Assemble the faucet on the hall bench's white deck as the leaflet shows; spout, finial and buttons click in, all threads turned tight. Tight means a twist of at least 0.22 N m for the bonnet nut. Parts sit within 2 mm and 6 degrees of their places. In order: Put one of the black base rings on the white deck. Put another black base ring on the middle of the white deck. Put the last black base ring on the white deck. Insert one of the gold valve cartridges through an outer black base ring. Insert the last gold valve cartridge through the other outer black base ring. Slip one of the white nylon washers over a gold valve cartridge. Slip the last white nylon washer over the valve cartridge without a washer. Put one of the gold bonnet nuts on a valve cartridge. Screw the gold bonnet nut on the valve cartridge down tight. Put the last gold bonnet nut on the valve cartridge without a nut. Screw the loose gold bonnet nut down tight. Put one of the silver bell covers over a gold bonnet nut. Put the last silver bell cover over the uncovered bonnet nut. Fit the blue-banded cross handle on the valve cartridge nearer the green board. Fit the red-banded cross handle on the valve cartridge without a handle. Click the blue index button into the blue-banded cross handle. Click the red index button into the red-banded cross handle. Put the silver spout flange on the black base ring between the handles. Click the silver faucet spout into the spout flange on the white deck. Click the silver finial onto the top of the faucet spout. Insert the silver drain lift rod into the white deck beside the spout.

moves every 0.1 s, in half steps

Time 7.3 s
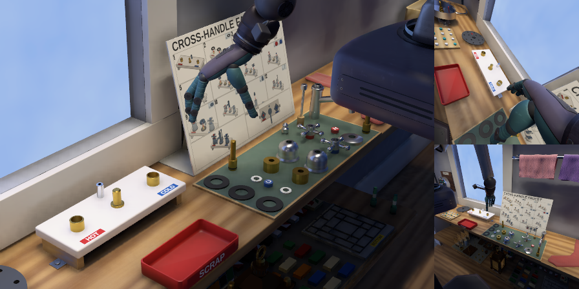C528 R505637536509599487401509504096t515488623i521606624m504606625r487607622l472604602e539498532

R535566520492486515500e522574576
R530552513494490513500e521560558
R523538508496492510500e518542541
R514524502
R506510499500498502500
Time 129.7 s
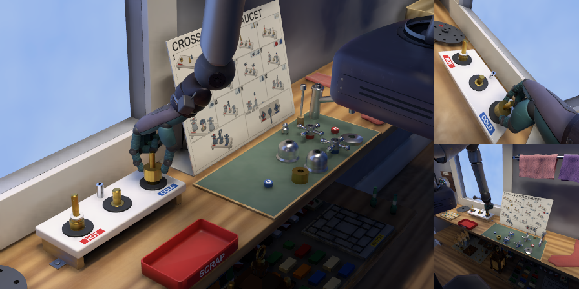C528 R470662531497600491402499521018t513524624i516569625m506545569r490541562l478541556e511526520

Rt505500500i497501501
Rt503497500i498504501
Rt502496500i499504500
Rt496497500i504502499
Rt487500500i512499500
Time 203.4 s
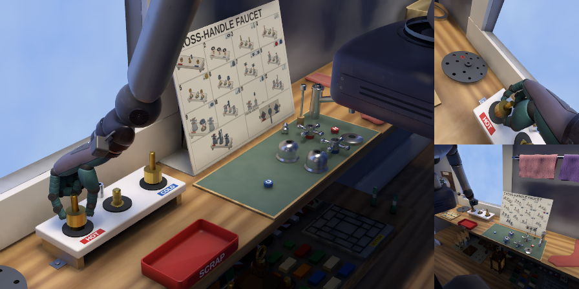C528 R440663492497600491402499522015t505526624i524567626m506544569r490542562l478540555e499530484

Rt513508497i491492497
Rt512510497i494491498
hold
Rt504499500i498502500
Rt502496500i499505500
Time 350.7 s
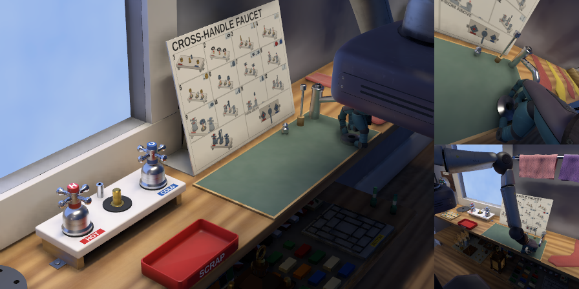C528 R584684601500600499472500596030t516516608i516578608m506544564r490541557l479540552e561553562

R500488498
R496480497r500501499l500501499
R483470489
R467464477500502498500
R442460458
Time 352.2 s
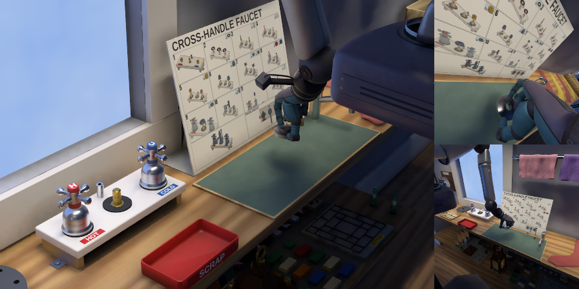C528 R538663569500600500477500597030t516516608i516578608m506545563r490542556l478542551e520529533

R396468425
R395470423
R394470425500502500500
R395468423500504500500
R396468425500504500500
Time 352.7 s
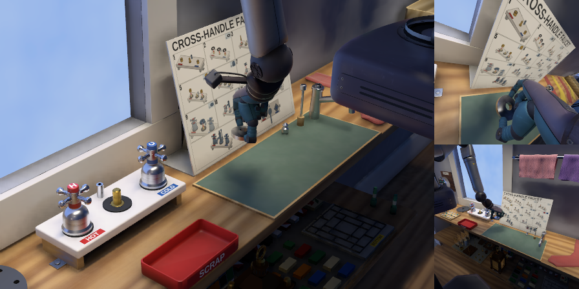C528 R514656552500600500479500598030t516516608i516578608m506545563r490542556l478542551e507521506

R396470425500504500500
R396470425500504500500e480498321
R395474423e488522294
R395476423500504500500
R393480422
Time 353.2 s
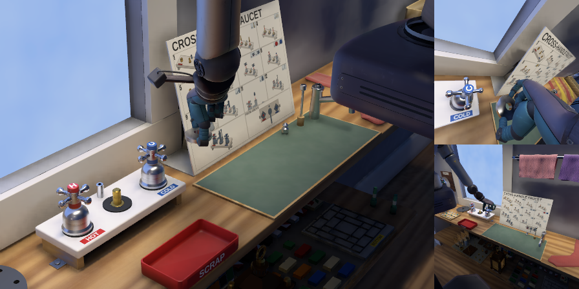C528 R491649536500600500483500598030t516516608i516577608m506545563r490542556l478542551e502522465

R387484419500502502500
R386490415500502502500
R391500418
R402518426500504500500
R413534436
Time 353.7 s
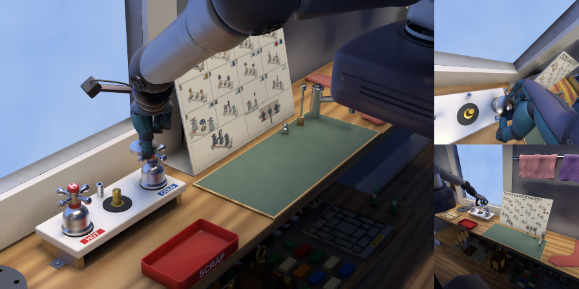C528 R468648520500600500484500599030t516516608i516577608m506545563r490542556l478542551e512549428

R433550449500504500500
R453560464
R475558480
R487548492e503542507
R496532497e501530506
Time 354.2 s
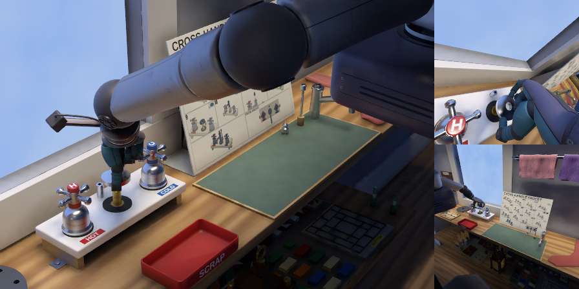C528 R455660511500600500486500599030t516516608i516577608m506545563r490542556l478542551e514564428

R500518500
R502508500
hold
hold
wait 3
R502500502500502500500
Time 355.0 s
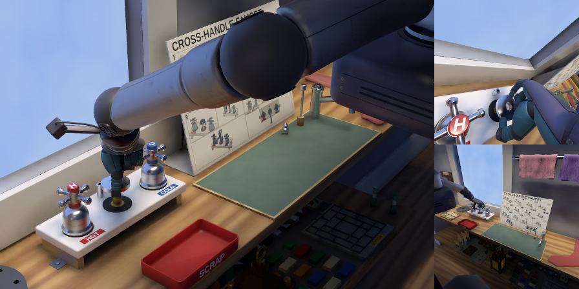C528 R455662511500600500486500599030t516516608i516577608m506545563r490542556l478542551e515566428

hold
hold
R502500502
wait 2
R502502500
R504506503
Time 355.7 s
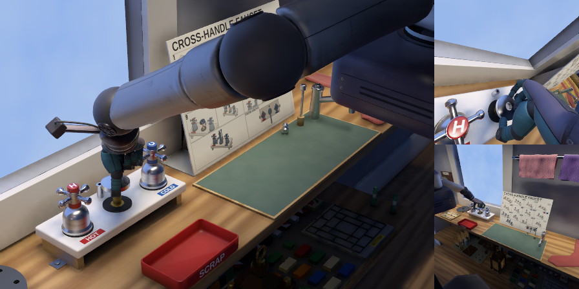C528 R455662511500600500487500599030t516516608i516577608m506545563r490542556l478542551e514567428

R504510503498500500500
R502512502
R502514500
R502514500
R502514500
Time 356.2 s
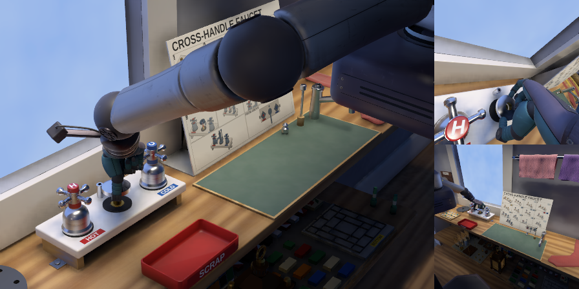C528 R455664511500600499487501599030t516516608i516577608m506545563r490542556l478542551e514568429

R502514500
R502514500
R502514500
R502514500
R502516500
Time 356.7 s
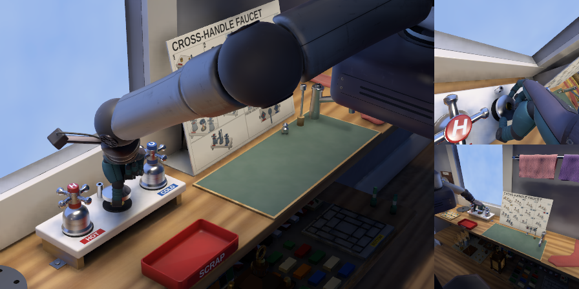C528 R455668511500600499487501599030t516516608i516577608m506545563r490542556l478542551e514570430

R502516500
R502516500
R502514500
R502512500
R502512500
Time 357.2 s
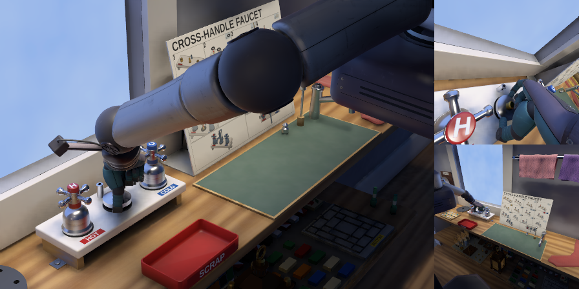C528 R455671511500600499487501599030t516516608i516577608m506545563r490542556l478542551e514572431

hold
R502506500
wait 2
R500500500r500501500
R500496500t500502500i500498500
R500488500t500499501i500500501r500499500
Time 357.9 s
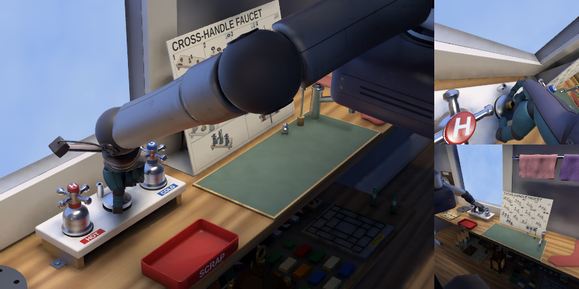C528 R455671511500600499487501599031t516516608i516578609m506545563r490543556l478542551e514573431

R502480500t500498502i500502503r500499500
R502472500t500499503
R502470500t499499502m500500502r500500502l500499501
R502476500t499499501i499501501m500499506r500500504l501497503
R502484500t499499500r500499503l500499504e503494492
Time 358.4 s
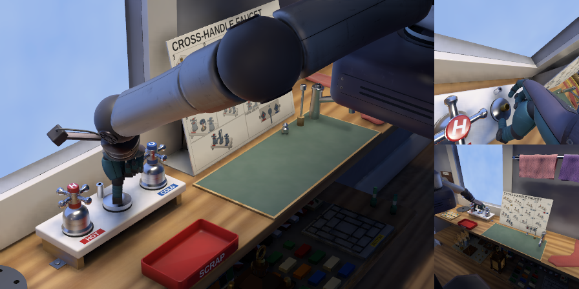C528 R455666511500600499487501599033t516514611i516580612m506544565r490542558l478540552e514568430

Ri499501500m500500506r500499506l500499503
Rt500499500m500500506l500500506
Rr500499504
Rr500500502
Rm500500501r500500502
hold
Rt500498503i500503504
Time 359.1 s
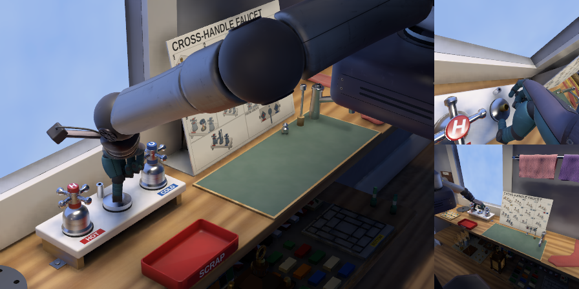C528 R455665511500600499487501599035t515513611i515581612m506544574r490540565l478540559e514568429

Rt502491510i499511511
Rt502483512i500519512
Rt500480509i501517508
Rt499484503
Rt499492500i501505500
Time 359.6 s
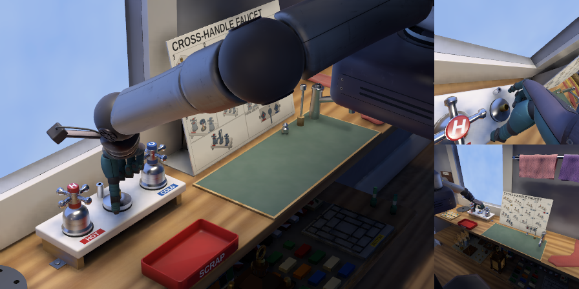C528 R455665511500600499487501599068t516491624i515603625m506544574r490541566l478540559e514568429

Rt499497499i500503499
hold
Rt499505501i500495501
R502496500500498500500t500516501i500488501
R502492500t500516501i500488500
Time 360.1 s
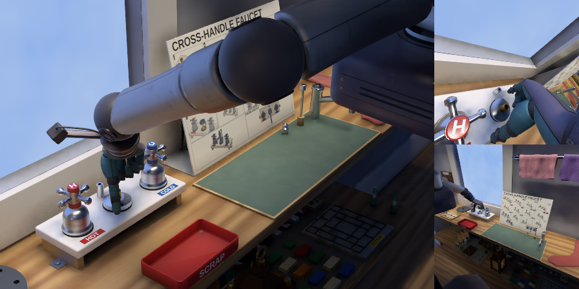C528 R455665511500600499487501599061t515494624i515597626m506544574r490541566l478540559e514568429

R502484500500496500500t500512500
R500478500500496500500t500512500i500492499
R499468496500494500500t500514500i500487500
R495460491t500513500i500487500
R490454484500494500500t500510500i500488500
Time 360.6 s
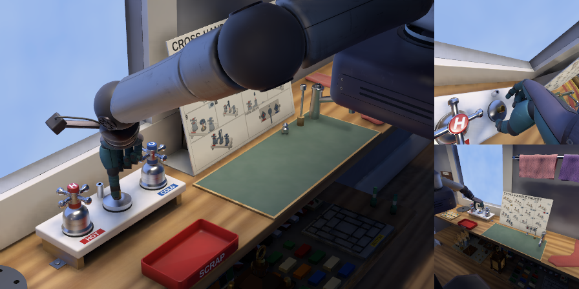C528 R455659511500600499484501599030t515516624i515579625m506544574r490541566l478540559e514563428

R483450477502494500500t500499500i500498500
R475452466500494500500t500503499i500495499m500500499r500500499l501500499
R468456459500494500500t500502500i500496500m500500501r500500501l501499500
R467464454
R467474452500494500500t500499500i500501500m500500501r500500501l500500501e515500482
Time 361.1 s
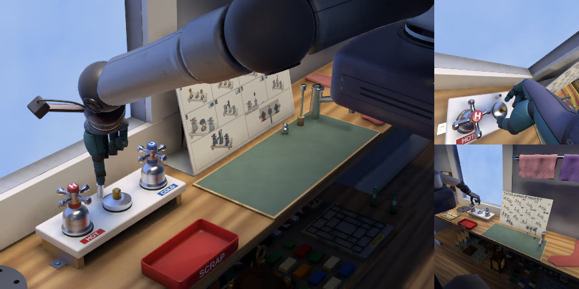C528 R449648503500600499479501598021t515521624i515571625m506543574r490540566l479539559e516557424

R468480457t500505499i500496499m500500499r500500499l500501500
R472486461500494502500t499500500i500501500m499500500r499500500l500500501
R475488466500494502500t500504500i500496500m500500499r500500499l500500499
R478492470500494500500t500507499i500493499m500500497r500500497l500500498
R483498477500496500500t501511498i501489498l501500497
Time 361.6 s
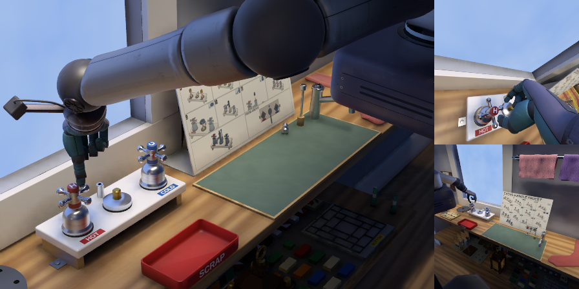C528 R442645494500600500475500597016t515525624i516568625m506543573r490540565l479539559e518557421

R487502482500496500500t500498501i500503501m500500501r500500501l500500501
R492504489
R495506493t499493501i499507501
Rm500500501
R500506500
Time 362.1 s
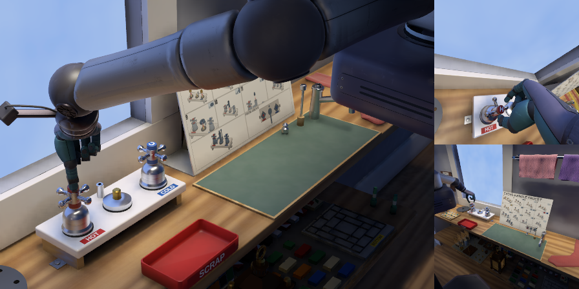C528 R440645492500600500473500596018t515523624i515570625m506543574r490540566l478539560e518558422

R502504500
hold
hold
R502510500
R502520500
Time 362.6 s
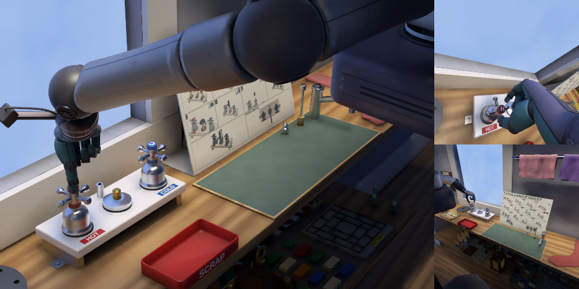C528 R440647492500600500473500596019t515523624i515570625m506543574r490540566l478539560e518559422

R502530500
R502532500
R502526500
R500518500
R502510500
